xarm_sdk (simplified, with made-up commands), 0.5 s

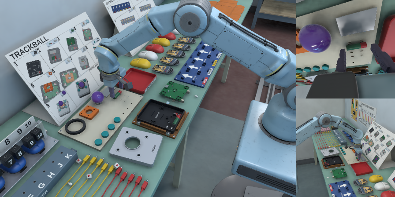R 692 115 41, 0 0 -100, 0 -100 0, 57. Camera 218 753 680, 34 -68 -65, -90 -44 0
arm.set_servo_cartesian([692.2, 115.4, 41.1, 179.9, -0.2, -0.2])
arm.set_gripper_position(671)

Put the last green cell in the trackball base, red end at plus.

arm.set_servo_cartesian([691.9, 113.3, 31.9, 179.7, -0.3, -0.2])
